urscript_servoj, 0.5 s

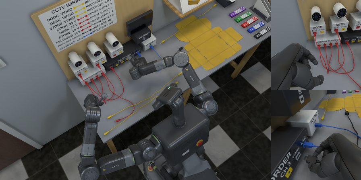R joints 128 9 -116 84 -117 98 -3, 690 -109 840, 70 -2 -71, 0 -100 3, 7, tips 16 31 124, 16 62 126, 6 44 68, -10 42 60, -22 40 54. L joints 153 75 -86 112 -78 87 -115, 466 298 1054, 11 -46 -88, -97 -24 0, 17, tips 15 -25 124, 15 -70 125, 6 -43 74, -10 -40 66, -21 -39 59. Torso joints 99. Base. Camera -116 401 2246, 39 -23 -89, -56 -83 -3
servoj([2.2402, 0.1621, -2.0328, 1.4680, -2.0355, 1.7059, -0.0540]) # right
rq_move(235) # right
set_thumb([0.016, 0.031, 0.124]) # right
set_index([0.016, 0.062, 0.126]) # right
set_middle([0.006, 0.044, 0.068]) # right
set_ring([-0.010, 0.042, 0.060]) # right
set_little([-0.022, 0.040, 0.054]) # right
servoj([2.6706, 1.3155, -1.5047, 1.9474, -1.3568, 1.5156, -2.0064]) # left
rq_move(211) # left
set_thumb([0.015, -0.025, 0.124]) # left
set_index([0.015, -0.070, 0.125]) # left
set_middle([0.006, -0.043, 0.074]) # left
set_ring([-0.010, -0.040, 0.066]) # left
set_little([-0.021, -0.039, 0.059]) # left
set_torso([0.099])
set_base([0.000, 0.000, 0.0000])

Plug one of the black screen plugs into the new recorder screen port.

servoj([2.2313, 0.1557, -2.0306, 1.4366, -2.0372, 1.6958, -0.0562]) # right
rq_move(255) # right
set_thumb([0.017, 0.035, 0.123]) # right
set_index([0.016, 0.058, 0.124]) # right
set_little([-0.021, 0.040, 0.054]) # right
set_middle([0.006, -0.043, 0.073]) # left
set_base([0.000, 0.000, -0.0001])
